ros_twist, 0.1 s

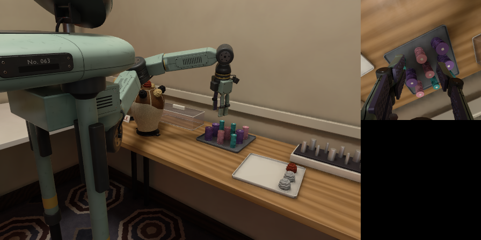R 754 -120 186, 16 10 -98, 41 90 16, 50. Base. Camera -214 -633 518, 75 56 -34, 61 -79 3

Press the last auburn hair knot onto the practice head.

twist: {linear: {x: -0.003, y: -0.229, z: -0.055}, angular: {x: -0.15, y: 0.01, z: -0.16}}
gripper: {position: 0.050}
cmd_vel: {linear: {x: 0.000, y: 0.000}, angular: {z: 0.00}}
